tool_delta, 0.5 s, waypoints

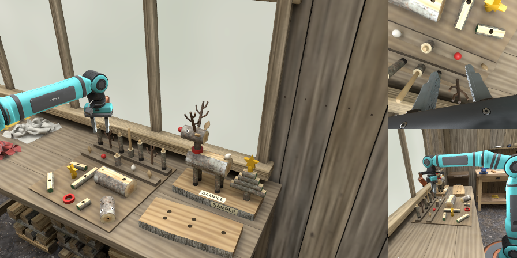R -397 733 1237, -1 100 -1, -100 -1 -7, 43. Base. Camera 930, 1 50 86, 100 -1 0

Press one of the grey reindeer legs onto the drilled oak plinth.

R348552528501499449500
